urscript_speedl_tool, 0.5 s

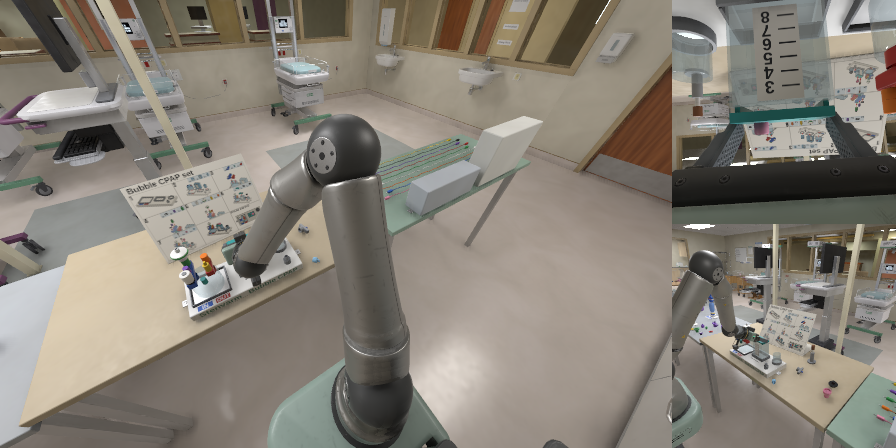R -306 544 486, -46 49 74, -85 0 -53, 89. Base. Camera 705, 0 69 72, 100 0 0

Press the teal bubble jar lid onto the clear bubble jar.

speedl(in_tool([0.020, 0.000, 0.012, 0.00, 0.00, 0.00]), a=5)
rq_move(73)
set_base([0.000, 0.000, 0.000])
